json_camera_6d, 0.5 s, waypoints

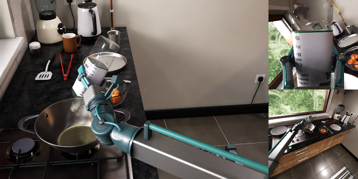R -139 -53 958, -28 -71 64, 76 25 61, 59. Camera 751, 0 -85 -53
{"arm": {"position": [-0.139, -0.053, 0.958], "rotation": [0.593, -0.655, -0.469, 0.755, 0.250, 0.606], "gripper": 0.059}}

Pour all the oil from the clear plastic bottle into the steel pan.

{"arm": {"position": [-0.101, -0.061, 0.971], "rotation": [0.835, -0.499, -0.231, 0.515, 0.561, 0.648], "gripper": 0.057}}
